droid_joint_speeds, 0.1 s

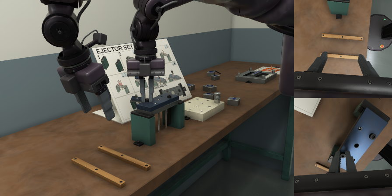R joints 107 0 -114 72 -71 24 37, 525 32 129, 0 1 -100, -81 -58 0, 12. L joints 110 63 -109 101 -74 24 -140, 481 264 163, 0 -34 -94, -100 0 0, 75. Torso joints 748. Base. Camera -15 655 375, 63 -72 -29, -76 -65 -4

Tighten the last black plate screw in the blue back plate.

[0.00, 0.00, -0.02, 0.01, 0.02, -0.01, 2.10, 1.00, -0.01, 0.00, 0.00, 0.00, 0.01, -0.01, 0.00, 0.32, 0.006, 0.000, 0.000, 0.00]
